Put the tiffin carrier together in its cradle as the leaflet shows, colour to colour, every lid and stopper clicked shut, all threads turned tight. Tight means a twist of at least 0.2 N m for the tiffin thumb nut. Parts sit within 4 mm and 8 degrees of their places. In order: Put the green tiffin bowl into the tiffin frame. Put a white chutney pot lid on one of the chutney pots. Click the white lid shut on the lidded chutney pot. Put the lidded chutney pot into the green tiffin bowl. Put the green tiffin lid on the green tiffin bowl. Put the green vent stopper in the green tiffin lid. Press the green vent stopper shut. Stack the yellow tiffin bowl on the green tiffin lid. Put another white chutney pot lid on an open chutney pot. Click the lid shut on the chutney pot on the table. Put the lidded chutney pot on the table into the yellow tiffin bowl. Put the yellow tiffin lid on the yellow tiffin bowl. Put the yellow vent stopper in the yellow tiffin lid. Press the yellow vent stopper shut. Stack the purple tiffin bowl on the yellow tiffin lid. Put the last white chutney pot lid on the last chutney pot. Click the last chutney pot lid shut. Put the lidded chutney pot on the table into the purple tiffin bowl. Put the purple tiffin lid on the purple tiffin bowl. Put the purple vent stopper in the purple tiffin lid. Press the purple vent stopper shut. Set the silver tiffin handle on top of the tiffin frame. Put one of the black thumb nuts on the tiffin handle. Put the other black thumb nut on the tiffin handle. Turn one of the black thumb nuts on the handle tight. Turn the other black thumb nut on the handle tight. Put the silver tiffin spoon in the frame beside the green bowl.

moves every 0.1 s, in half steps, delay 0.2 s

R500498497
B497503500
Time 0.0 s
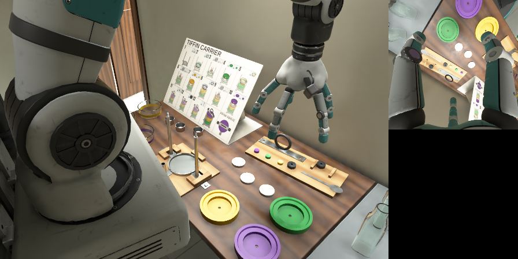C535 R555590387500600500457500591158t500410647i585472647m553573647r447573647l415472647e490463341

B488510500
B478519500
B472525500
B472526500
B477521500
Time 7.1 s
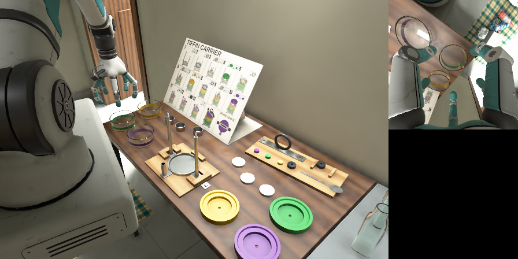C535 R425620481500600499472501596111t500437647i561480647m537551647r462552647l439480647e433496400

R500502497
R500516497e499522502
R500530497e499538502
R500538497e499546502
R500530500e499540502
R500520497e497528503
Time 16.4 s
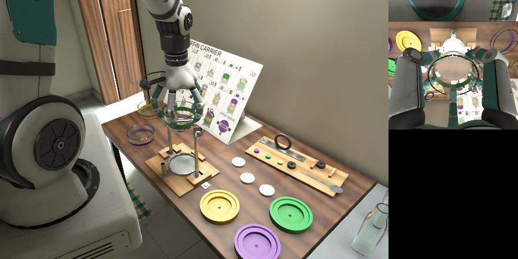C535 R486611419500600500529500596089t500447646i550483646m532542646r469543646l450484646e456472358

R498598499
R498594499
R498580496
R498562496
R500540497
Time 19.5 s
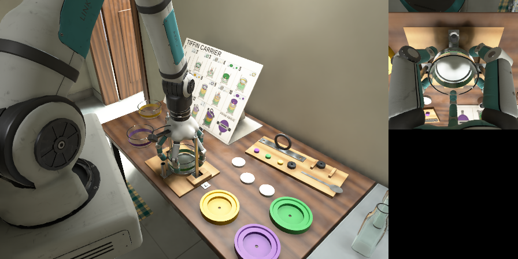C535 R486643419500600500529500596107t500438647i559481647m536550647r464550646l442481647e467488379

R498428499
R500414497
R500406497
R498402499
R498404499
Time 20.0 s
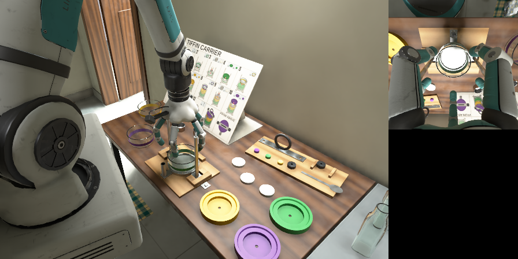C535 R486620419500600500529500596107t500438647i559481647m536550647r464550646l442481647e460476366

R500408497
R500416497
R501434498
R500456500
R498478499
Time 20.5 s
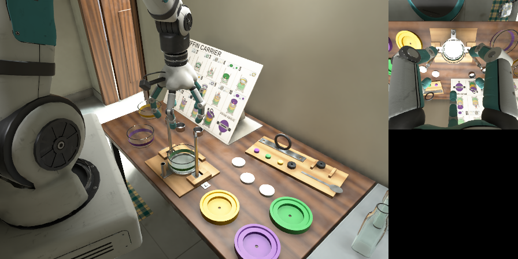C535 R486600419500600500529500596107t500438647i559481647m536550647r464550646l442481647e453468351

R500492497
hold
hold
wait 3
R517504498t500504500i497501500m498497500r502497500l503501500
R540508499t500507500i493502500m496495500r504494500l507502500
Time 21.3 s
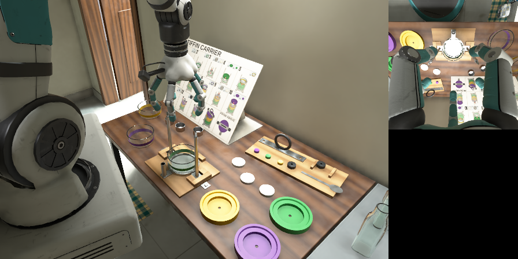C535 R486597419500600500529500596107t500438647i559481647m536550647r464550646l442481647e452468350

R567514500t500510500i490503500m494492500r506491500l510503500
R586518503t500511500i489503500m493491500r507490500l511504500
R597522502t500512500i489503500m493490500r507490500l511504500
R601524503t500512500i489504500m493490500r507491500l511504500
R598532503t500512500i488504500m493490500r507491500l512504500
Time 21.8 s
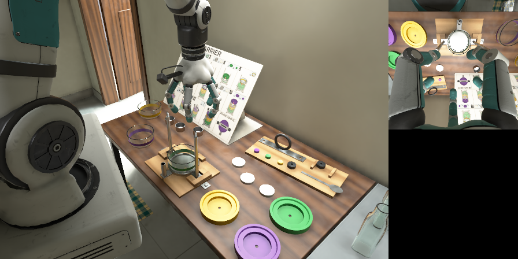C535 R502601420499600500529500596085t500450647i549484647m530542647r470541646l452484647e461472356

R592542501t500504500i495502500m497496500r503497500l504501500
R580560500t500511497i484505495m490487495r510487496l515505495
R562576499t500501500i498500500m499499500r500499500l501500500
R540586499t500503500i497501500m498497500r501498500l503501500
R521586499t500508498i489503497m494491497r506491497l510503497
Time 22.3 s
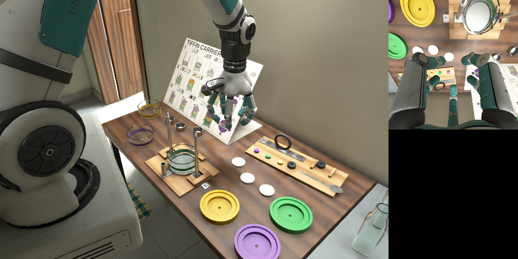C535 R527614420499600500529501596054t500465645i533489645m521528645r480528645l467489645e478484366

R506572499t500523490i469510484m481474484r519474484l530510484
R500550497t500499501i502500501m501501501r500501501l499500501
R498524496
hold
R498498499i509497503
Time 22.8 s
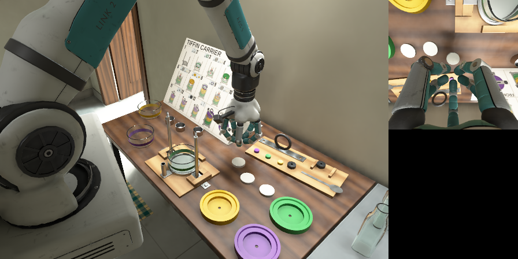C535 R531633420500600500529500596027t500475643i519494641m512516641r488516641l481494641e485493372

hold
hold
hold
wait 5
R500510497
R500526497
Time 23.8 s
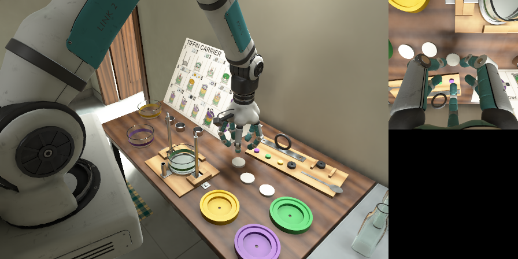C535 R531633421500600500529500596053t500465647i533490647m521528647r480528646l467490646e485493373

R500546497
R500558497
R500560497
R500554497
R500540497
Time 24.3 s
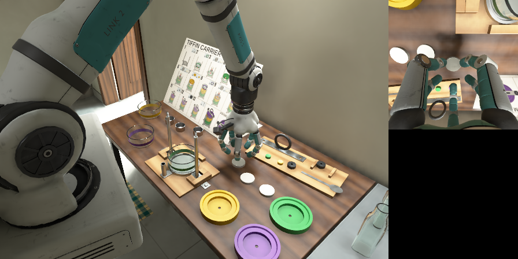C535 R531646421500600500529500596053t500465647i533490647m521528647r480528646l467490646e490501377

R500524497
R498510499
hold
hold
Rt500502500i499500500m499499500r500499500l501500500
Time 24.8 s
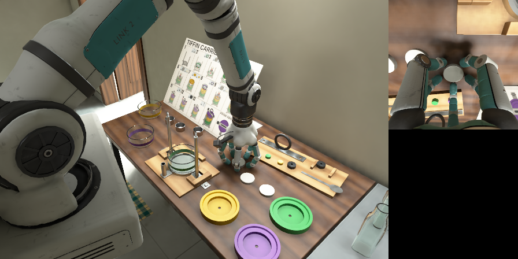C535 R532652421500600500529500596053t500465647i533490646m520528646r480528646l467490646e492505379

R500500497t500505500i495501500m497496500r502496500l504501500
Ri492502500m495493500r505493500l508502500
Rt500505500i496501500m497496500r504495500l504501500
Rt500505500i495502500m497496500r503496500l504502500
Rt500505500i500501500m499500500r501500500l500501500
Rt500502499i496502499m498497499r502497499l503501499
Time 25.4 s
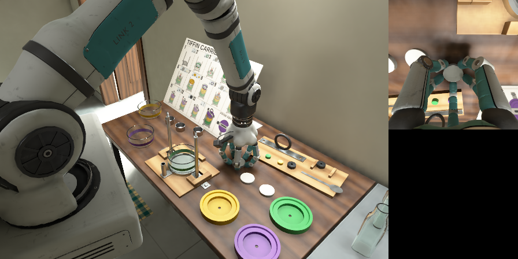C535 R532652421500600500529500596042t500471647i527491647m517523647r483523647l472491647e492505379

Rt500502498i495502498m497495498r503495498l505501498
hold
Ri496501498r503496498
R498500496498500499500m497497498
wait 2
R497482497
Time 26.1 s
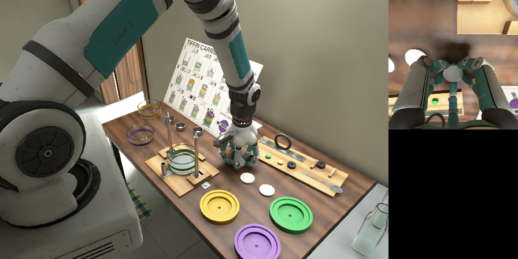C535 R532652421500600500529500596040t500471646i527491646m517522646r483523646l473491646e492505379

R493464502500506500500
R484454520500524500500
R470456537500542500500
R463464545500552500500
R463472545500558500500
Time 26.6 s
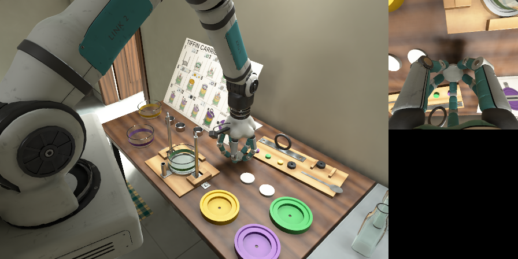C535 R528644425500600499545500589040t500471646i527491646m517523646r483523646l473491646e487500379

R466478542502560501500
R469480542502560501500
R470480537500560500500
R470482537500560500500
R470482537502560501500
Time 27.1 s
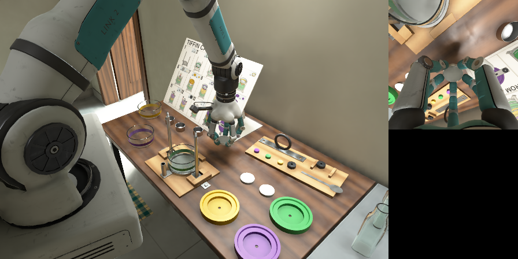C535 R518638438500600499588500547040t500471646i527491646m517523646r483523646l473491646e480499383

R470484537502560501500
R470482537500560500500
R468482536500558500500
R468480539502558501500
R466480542502560501500
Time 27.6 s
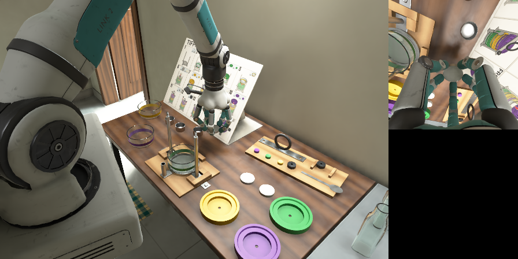C535 R511634448500600499600500499040t500471646i527491646m516523646r483523646l473491646e475499386

R463480545500560500500
R461478548500556500500
R465478543501544498500
R473484533500530500500
R486490517502516501500
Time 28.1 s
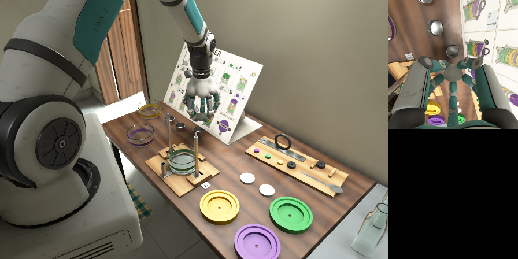C535 R501629462500600500585500448040t500471646i527491646m516523646r483523646l473491646e469500390

hold
hold
R498498496
hold
hold
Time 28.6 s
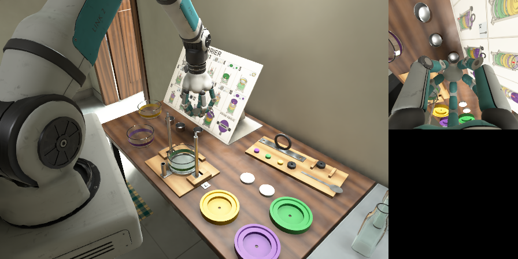C535 R500628463499600500583501444040t500471646i527491646m516523646r483523646l473491646e469500391

Ri496501499r503496498l504503498
hold
hold
R503512497503500503500
R505528497508500506500
R507542495514500511500
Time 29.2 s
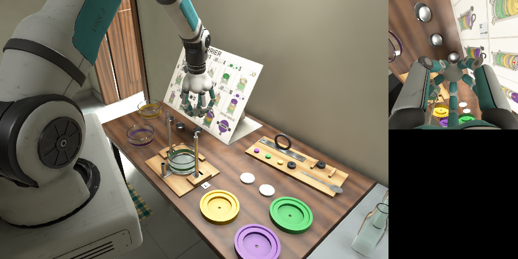C535 R500628463499600501583501444040t500471646i527491646m517523646r484523646l473492646e469501391

R506548492518502512500l505501499
R504550493517502511500
R504546495514500509500
R500536497
R500522497
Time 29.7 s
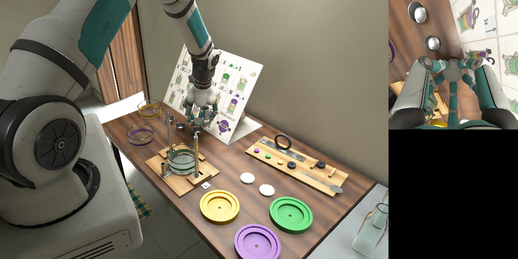C535 R501642463489598514581517445040t500471646i527491647m517523646r484523646l473491647e475506392

R498510499
R500504497
R498500499
R497500500
R496498502
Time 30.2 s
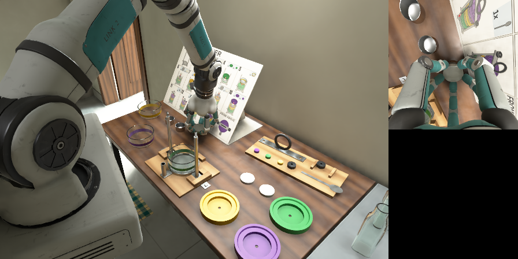C535 R501646463488598515581518445040t500471646i527491647m517523646r484523646l473491647e476508393

R495498503
R497498503497500497500
R496498502494500495500
R496500502489500491500
R494502501486500489500
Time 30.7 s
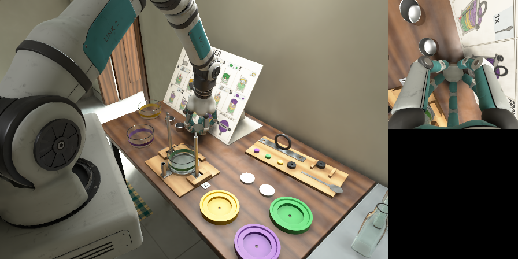C535 R500646464490599513582515444040t500471646i527491647m517523646r484523646l473491647e475509394

R496504502485500487500t500502500i496503498m498497499r502496499l505501498
R496502502485500487500
R499500502491500492500
hold
hold
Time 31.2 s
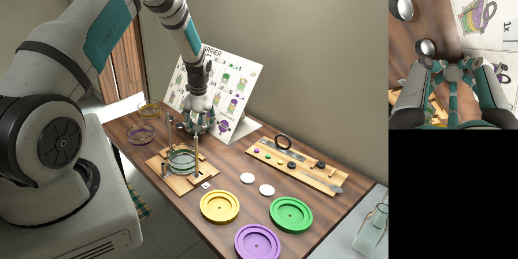C535 R500648465499600500582501443041t500471647i527491646m517523646r483522647l473491647e471513398

hold
Ri495501499
hold
R497498497
hold
hold
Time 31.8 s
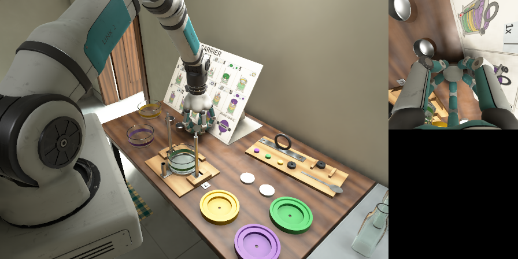C535 R500648464500600500583500443041t500471647i527491647m517523646r483522647l474491647e471513398

hold
Rt500501499i498501499m499499499r501498499l502501499
Rt500501500i499500500m500499500r500499500l501500500
Rt500499500i501500500m500501500r500501500l499500500
Rt500499500m501501500r499501500
Rt500498500i501500500m501501500r499501500l499500500
Ri502499500m501501500r499501500l499499500
Rm501501500r499501500l498499500
Rt500499500r499501500
R497490497r499501500l499500500
R497478497m500501500r500501500
R500476497
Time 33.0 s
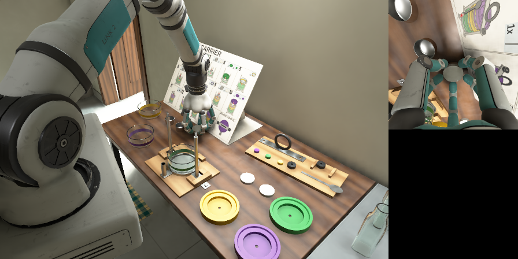C535 R499647464500600500582500443046t500468647i530490647m519525647r481525647l470489647e471512398

hold
hold
hold
R498496499
hold
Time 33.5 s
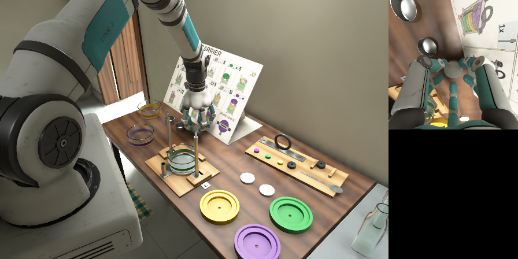C535 R500645464500600500583500443047t500468647i530490647m518525647r482525647l470490647e471510397

R498496499
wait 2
Rt500502500i497501500m499499500r501498500l502501500
Rt500506500i494502500m497496500r503495500l505503500
Rt500509500i491503500m495493500r505493500l508504500
R500496497t500511500i489504499m494491500r507491500l511504500
Rt500506500i494503499m494491500r504495500l506502500
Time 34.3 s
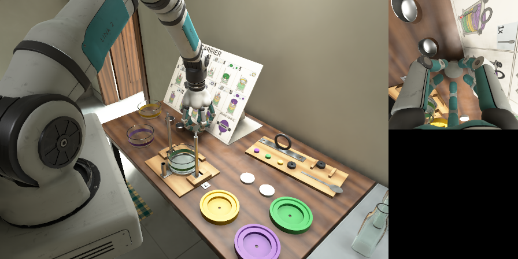C535 R499644465500600500583500443038t500473647i525491647m516523647r484522647l474492647e471510397

Rt500506499i494502499m497496499r504495499l506502499
Rt500502499i498501499r502498499l503501499
Rt500508496i489503495m494493495r507490494l512503494
Rt500501500i499500500m499499500r501499500l501500500
Rt500503499i495502498m497496498r503496498l505502498
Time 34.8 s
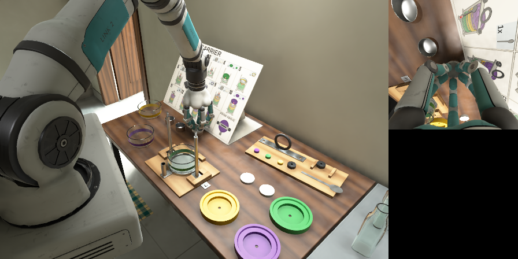C535 R499644464500600500583500443021t500481646i518494646m511515646r489515646l482494646e471510397

Rt500510494i486505491m491488491r509488491l514505491
Rt500499502i502499502m501502502r499502502l498499502
R498500499t500502500i497501499m498498499r502497499l503501499
R498508499t500497502i503499502m502502502r498502502l497500502
R500518497t500498501i505499502m502503502r497503502l495499502
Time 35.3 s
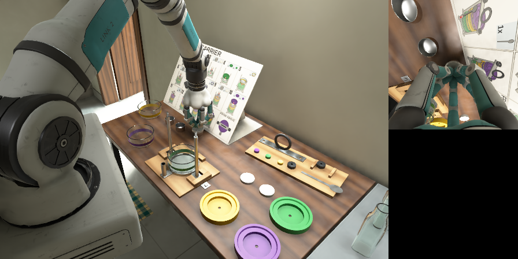C535 R499644464500600500583500443010t500486645i511496644m507510644r493510644l489496644e471510397

R500524497
R500526497t500497502r497503502
Rt500496502i504499502m502503502r497504502
R499526494t500495503m503503503r497505503l495498503
Ri505498503m504504503
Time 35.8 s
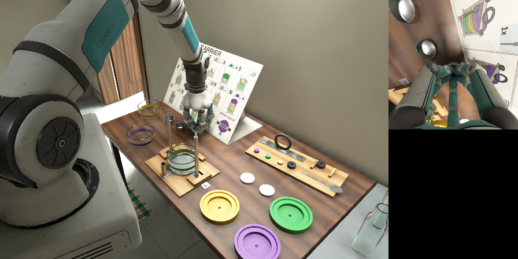C535 R499646465500600501583501444011t500486645i513496645m508512645r492511645l487496645e471512398

Rt500494504m504504504r496506504l494498504
R499522494t500493504i506498504m505504504l493497504
R499508494t500492504i507497504m505505504r496507504
R501490493499502502500m506505504r495507504l492497504
R508480481500512500500t500492503i507497503
R515474469498522499500t500498501i502499501m502502501r499501501l498499501
R519476461498526499500t500503499i498501499m498499499r502497499l503501499
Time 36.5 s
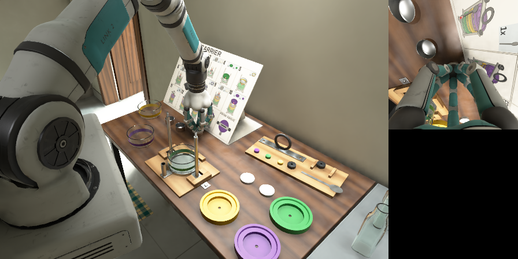C535 R500645464499600500582501442024t500480648i518494648m512515648r488516648l481494648e471510396

R519486461500528500500t500505498i496502498m497498498r503496498l504501498
R513494475500518500500
Rl502501499
hold
hold
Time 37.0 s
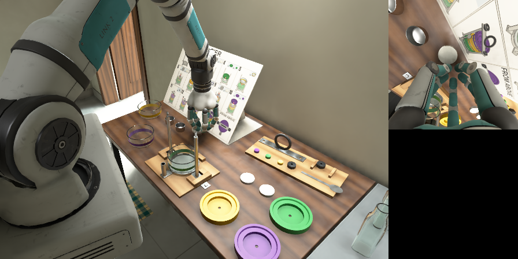C535 R504642457500600499569500427019t500483647i517495647m510515647r490514647l483494647e473506393

Rm500499500
hold
R500498497
hold
R500500497
hold
R500498497
hold
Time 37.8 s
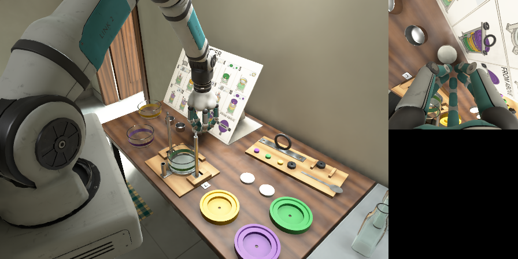C535 R504642457500600499569500427018t500483647i516495647m510514647r490514647l484495647e473506393

Rt500482499i503499500m506508499r494508499l490497499
Rt500478502
Rt500476502m506508499r494509499l490497499
Rt500471501m507510500r494508501l488496500
Rt500472499m508511501l486495501
Rt500479498l485495501
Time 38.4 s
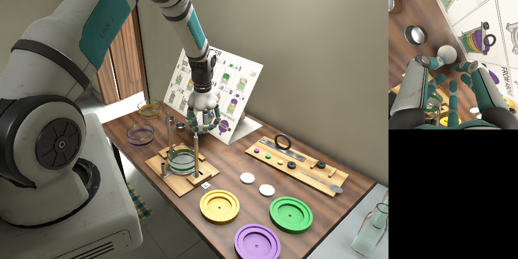C535 R504642457500600499569500427050t500456649i519494647m516522646r484523646l473491646e473506393

Rl484495501
Rl485495500
hold
hold
hold
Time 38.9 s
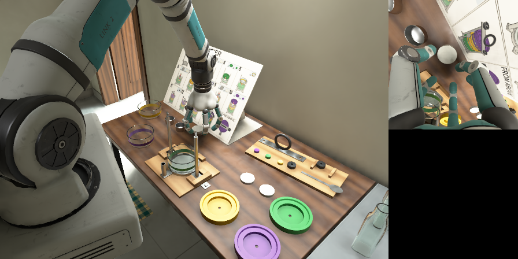C535 R504642457500600499569500427074t500435647i519494647m523531647r481526647l451484647e473506393

R500510497
R498522499
R500526500
R500524497
R500514497
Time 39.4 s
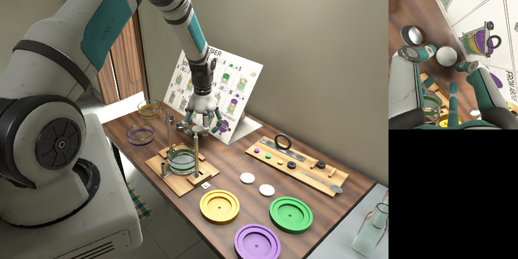C535 R504647457500600499569500427074t500435647i519494647m523531647r481526647l449483647e474509394

hold
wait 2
Rt500504500
hold
hold
Rt500504500
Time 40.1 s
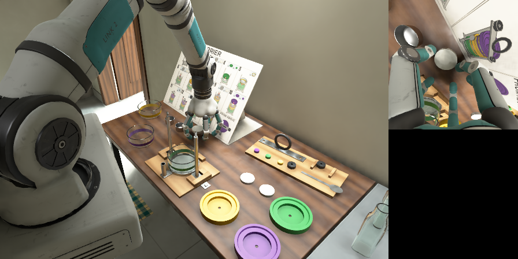C535 R504648457500600499569500427072t500438647i519494647m523531647r481526647l449483647e474510395

Rt500504500
Rt500504500
Rt500504500i500499500
Rt500504500i500498500
hold
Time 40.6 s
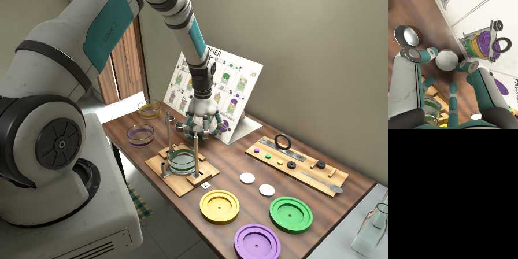C535 R504648457500600499569500427070t500441647i519495647m523531647r481526647l449483647e474510395

hold
R500482497
R500466497
R500450497501494498500
R498440496500486500500
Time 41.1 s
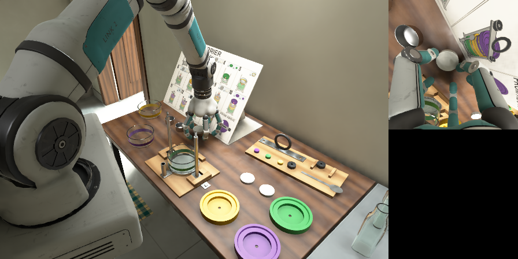C535 R504646457500600499569500427069t500442647i520495647m523531647r481526647l449483647e473508394

R497440497500476500500
R498448496500470500500
R498454493500466500500
R496456489500466500500
R496460486500466500500
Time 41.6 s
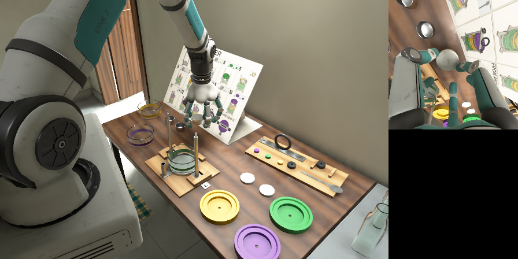C535 R504631456500600500584500445069t500442647i520495647m523531647r481526647l449483647e471499388

R494466485500464500500
R494468485500464500500
R494468482499466502500
R494470482499466502500
R492472481500466500500
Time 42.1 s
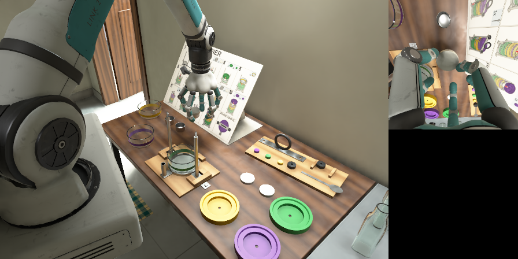C535 R503621453500600500597500475069t500442647i520495647m523531647r481526647l449483647e468492383

R492476478500466500500
R492476478500466500500
R492478478500466500500
R492478475500466500500
R492478475500466500500
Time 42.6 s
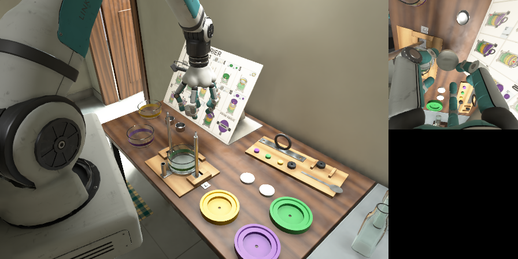C535 R501615448500600500600500508069t500442647i520495647m523531647r481526647l449483647e466486378

R490480474500466500500
R490480474500466500500
R490480474500466500500
R489480473499466502500
R489480473499466502500
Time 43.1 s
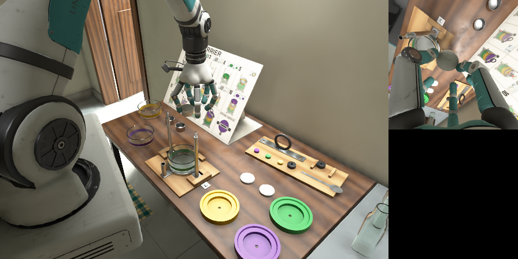C535 R499611442500600500593500537069t500442647i520495647m523531647r481526647l449483647e463481372

R490480471500466500500
R490478471500464500500
R488476470500464500500
R488476467500466500500
R486474463500466500500
